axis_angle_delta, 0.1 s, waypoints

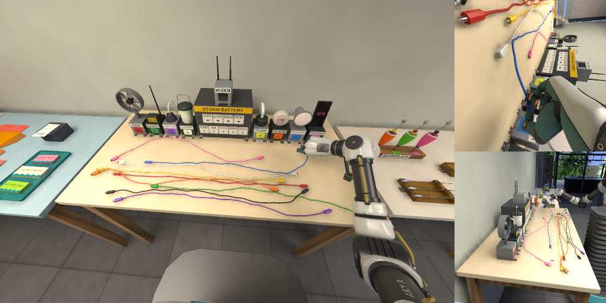R 609 -319 65, 73 0 -68, 0 100 0, 2, tips 18 34 106, 19 57 108, 6 45 62, -10 44 55, -22 42 50. Base. Camera 95 2 582, 67 6 -74, 8 -100 -1

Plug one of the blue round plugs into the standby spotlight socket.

position: -0.4 0.0 0.3; rotation: 0.08 -0.99 -0.11 0.2; gripper: 0.0; thumb: 0.1 0.9 -0.5; index: 0.1 -0.9 -0.5; middle: 0.0 0.1 0.0; ring: 0.0 0.0 0.0; little: 0.1 -0.1 0.1
base: 1.6 0.0 0.0
